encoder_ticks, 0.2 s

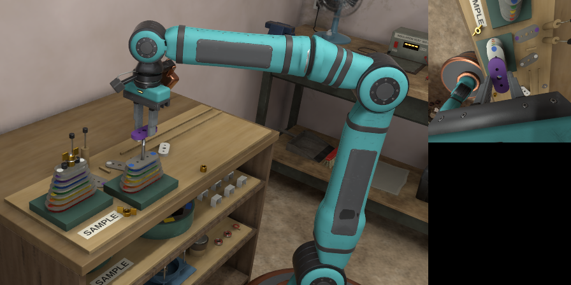R joints -40 -7 97 0 89 124, 464 337 191, 0 0 -100, 99 10 0, 32. Camera -362 1136 772, 53 -71 -47, -76 -64 10
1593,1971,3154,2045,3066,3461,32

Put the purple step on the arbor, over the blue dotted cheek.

1584,1972,3160,2048,3060,3470,22
